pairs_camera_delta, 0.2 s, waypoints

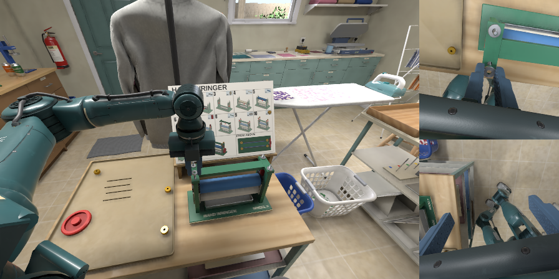R 391 124 203, 0 80 59, 42 54 -73, 110. L -43 88 475, 0 81 59, 100 -5 7, 16. Base. Head 21 36. Camera 576, 0 -80 -59

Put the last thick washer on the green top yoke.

R: position x=+0 y=+0 z=+0 | L: position x=+0 y=+7 z=+6 rotation rx=+0.1 ry=+0.0 rz=+0.0 grip=-16 | base forward=+0 left=+0 turn_left=+0.0
